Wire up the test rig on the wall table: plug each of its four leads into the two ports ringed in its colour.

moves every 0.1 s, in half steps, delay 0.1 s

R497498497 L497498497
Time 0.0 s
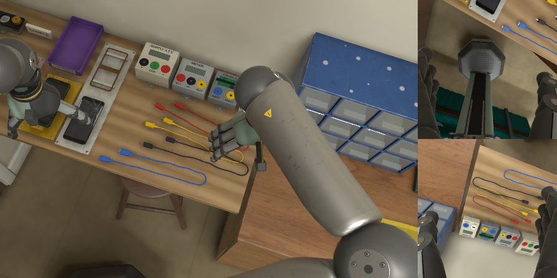C568 R533707331500600500400500492126t500425645i523574647m500574647r477574647e551617260 L427705343500600500600500507126t500576645i523426647m500426647r477426647e364619302

hold
R502498496
R504496493501498501500
R507496490501496501500
R510498488501494501500
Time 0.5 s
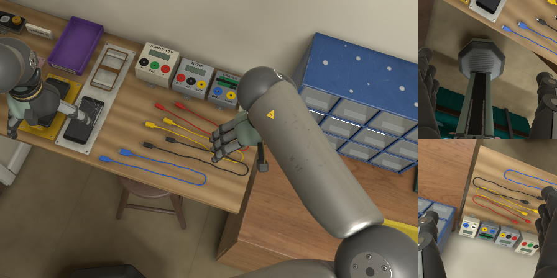C568 R533707331499600500400499491126t500425645i523574647m500574647r477574647e551618259 L427705343500600500600500507126t500576645i523426647m500426647r477426647e364619302

R513498488503494503500
R516498485503492503500
R518498481503490503500
R519500479504488504500
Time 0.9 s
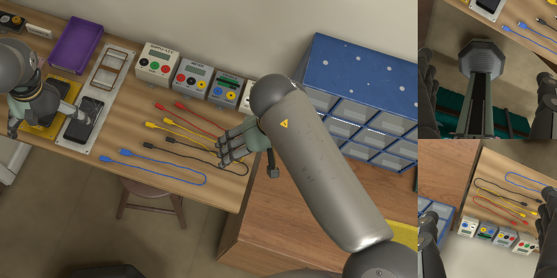C568 R537707328497600501401497486126t500425645i523574647m500574647r477574647e553620255 L427705343500600500600500507126t500576645i523426647m500426647r477426647e364619302

R519502479504486507500
R519504477504486507500
R516506474504484507500
R514510474505480509500
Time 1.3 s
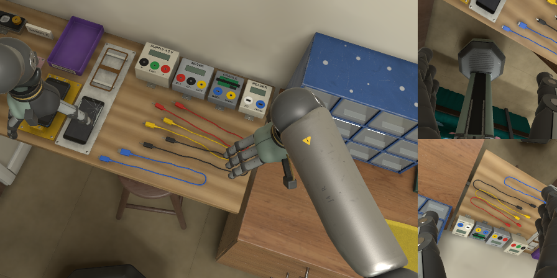C568 R541708324491600504403492475126t500425645i523574647m500574647r477574647e557624248 L427705343500600500600500507126t500576645i523426647m500426647r477426647e364619302

R511512473507478510500e521532470
R509516475507476510500e522538471
R505520476507474510500e522542474
R498522477510470510500e522546474
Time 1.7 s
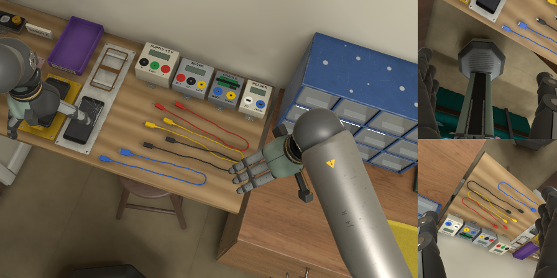C568 R544711319483598506410487458126t500425645i523574647m500574647r477574647e562630240 L427705343500600500600500507126t500576645i523426647m500426647r477426647e364619302

R492524480511468512500e522548477
R486526483512466513500e520550481
R481528485512464513500e520554489
R475528488514462512500e519556494
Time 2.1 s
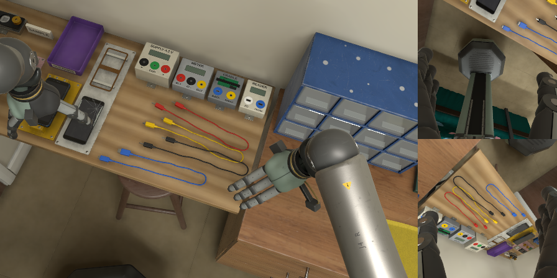C568 R542717316471595509425483436126t500425645i523574647m500574647r477574647e566641234 L427704343500600500600500507126t500576645i523426647m500426647r477426647e364619302

R471528492514458512500e518556499
R465526495517456512500e517560506
R460524499518456511500e515556508
R456522500518454511500e514552515
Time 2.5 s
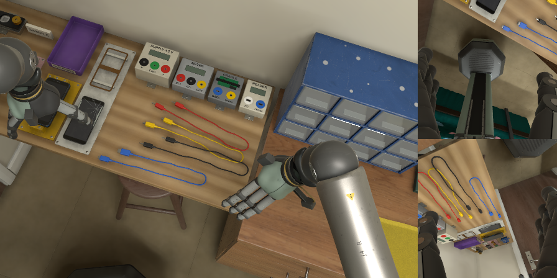C568 R535723315459591509451486414126t500425645i523574647m500574647r477574647e570653233 L427704343500600500600500507126t500576645i523426647m500426647r477426647e364619302

R455518501520452509500e512550519
R452514504522452509500e508546523
R450514505522452509500e506542527
R450510505522450506500e505536534
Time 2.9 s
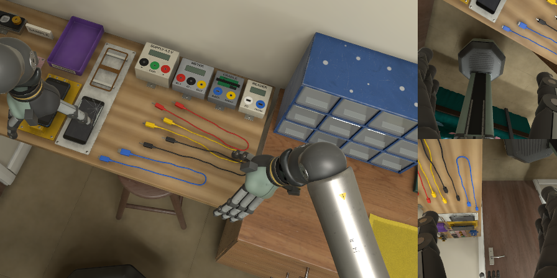C568 R525728316450586506485498401126t500425645i523574647m500574647r477574647e572663236 L427704343500600500600500507126t500576645i523426647m500426647r477426647e364619302

R453508505521450505500e504530537
R455504504523452504500e502526537 Le504500502
R456502503523454504500e500524535
R457498507524454502500e500512538
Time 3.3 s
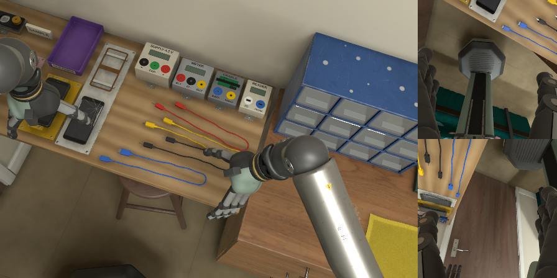C568 R515729317446584501521515403126t500425645i523574647m500574647r477574647e573671243 L427704343500600500600500507126t500576645i523426647m500426647r477426647e364619302

R462502503521454502500e499510540
R466496502521456502500e496506537
R469496502520460501500e499504534
R473494501518462499500e497498532
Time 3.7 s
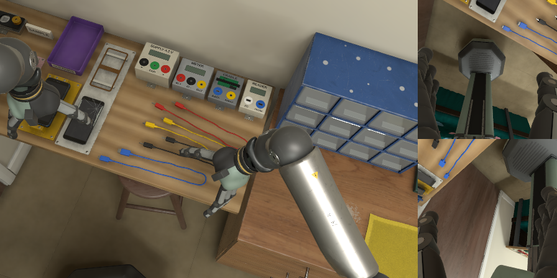C568 R507729318445583496552530420126t500425645i523574647m500574647r477574647e573673251 L427705343500600500600500507126t500576645i523426647m500426647r477426647e364619302

R477494499517464498500e496496531
R480494499516466499500
R483494499516470499500
R487494501514474498500
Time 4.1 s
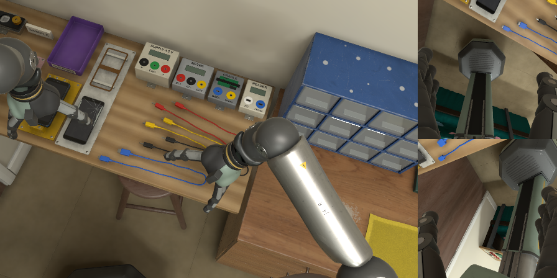C568 R503729319448585492571538441126t500425645i523574647m500574647r477574647e572672257 L427705343500600500600500507126t500576645i523426647m500426647r477426647e364619302

R489494500511476498500
R490494498510478499500
R493494498509482497500e498492513
R496496498509484497500
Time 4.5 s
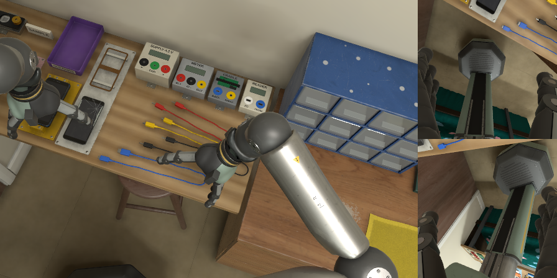C568 R501728319450586490581542458126t500425645i523574647m500574647r477574647e571671260 L427705343500600500600500507126t500576645i523426647m500426647r477426647e364619302

R496496498506488497500
R496498498504492499500e498490507 Le504504502
R496496498
hold
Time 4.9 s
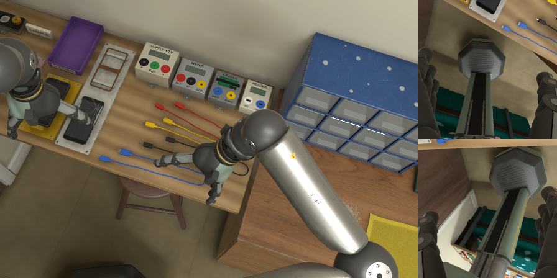C568 R501727319452587489584542466126t500425645i523574647m500574647r477574647e571670262 L427705343500600500600500507126t500576645i523426647m500426647r477426647e364619302

R499498496500498500500
hold
hold
hold
hold
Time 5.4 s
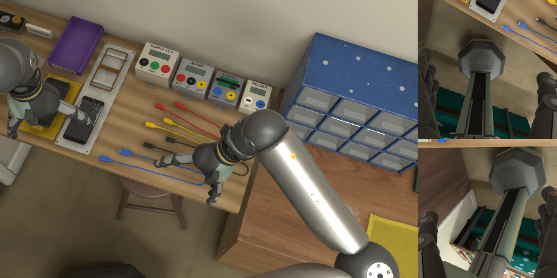C568 R501727319452587489584542467126t500425645i523574647m500574647r477574647e571669262 L427705343500600500600500507126t500576645i523426647m500426647r477426647e364619302

R497496497
R496496496
R496496496
hold
hold
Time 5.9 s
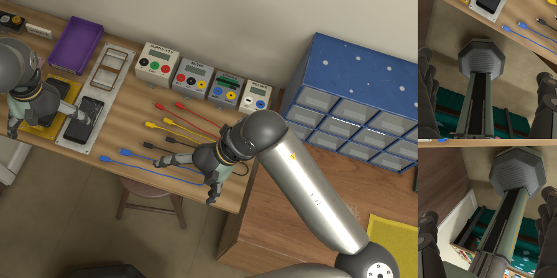C568 R501727319452587489584542467126t500425645i523574647m500574647r477574647e571669262 L427705343500600500600500507126t500576645i523426647m500426647r477426647e364619302

hold
B503500495
B509500483
B518500467
B526500453
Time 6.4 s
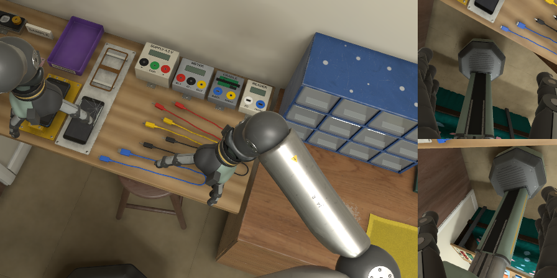C568 R502727318452587490584542465126t500425645i523574647m500574647r477574647e572669261 L430704344500600501600500505126t500576645i523426647m500426647r477426647e366619305

B532499442
B537498434
B538498432
B537499433
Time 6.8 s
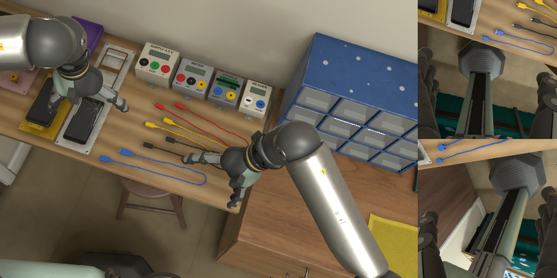C568 R517727319451587498577542451126t500425645i523574647m500574647r477574647e576669250 L450705356500600500599500489126t500576645i523426647m500426647r477426647e381619328

B533499439
B526499450
B519499464
B511500479
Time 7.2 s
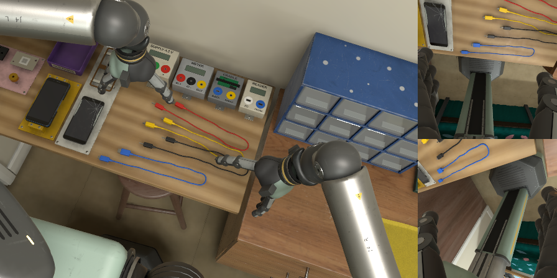C568 R534727315452587507567542438126t500425645i523574647m500574647r477574647e578669236 L474705365500600500596500471126t500576645i523426647m500426647r477426647e400619349

hold
hold
hold
hold
